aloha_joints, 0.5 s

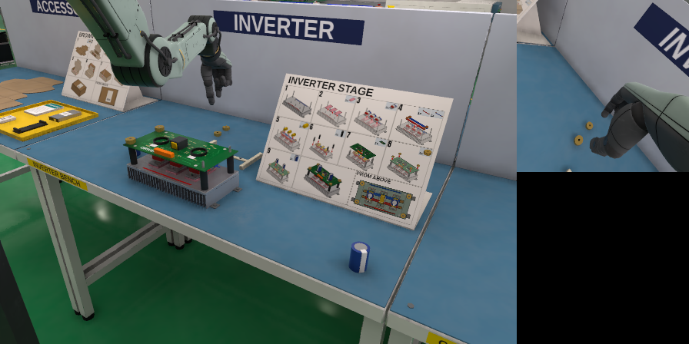R joints -32 32 67 0 -60 0, 678 397 145, 4 2 -100, 85 53 4, 31, tips 19 22 149, 19 91 150, 8 52 90, -13 49 80. Torso joints 763. Base. Camera -108 -586 517, 63 62 -46, 71 -71 0
[-0.558, 0.555, 1.169, -0.006, -1.043, 0.006, 0.27, 0.019, 0.022, 0.149, 0.019, 0.091, 0.150, 0.008, 0.052, 0.090, -0.013, 0.049, 0.080, 0.763, 0.000, 0.000, 0.000]

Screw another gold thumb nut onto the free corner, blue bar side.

[-0.559, 0.556, 1.168, -0.009, -1.041, 0.009, 0.27, 0.019, 0.021, 0.149, 0.019, 0.091, 0.150, 0.008, 0.052, 0.090, -0.013, 0.049, 0.080, 0.763, 0.000, 0.000, 0.000]
